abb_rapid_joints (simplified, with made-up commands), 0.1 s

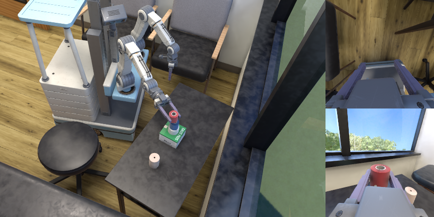R joints 50 2 112 0 -21 1, 646 -620 942, 64 -76 -5, -76 -65 0, 47. L joints -34 11 114 0 55 34, 574 -15 648, 0 0 -100, 0 -100 0, 80. Torso joints 314. Camera 632 -1458 2077, -4 62 -79, 99 14 7
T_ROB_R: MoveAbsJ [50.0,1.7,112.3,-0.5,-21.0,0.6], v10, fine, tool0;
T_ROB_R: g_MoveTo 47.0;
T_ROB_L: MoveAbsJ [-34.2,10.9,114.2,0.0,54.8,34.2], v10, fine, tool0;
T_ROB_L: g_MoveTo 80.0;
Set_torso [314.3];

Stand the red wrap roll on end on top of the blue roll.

T_ROB_R: MoveAbsJ [49.1,2.4,111.8,-0.9,-21.2,1.0], v100, fine, tool0;
T_ROB_R: g_MoveTo 41.0;
